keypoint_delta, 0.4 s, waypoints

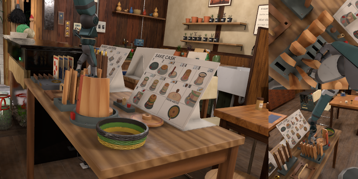R -230 172 1041, -51 80 -32, 68 60 42, 13, tips 17 50 120, 23 78 99, 3 80 105. Base. Camera 323, 2 20 98, 100 -9 0

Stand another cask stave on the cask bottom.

R499501499504504503495496498t502507496i500500500m500500500
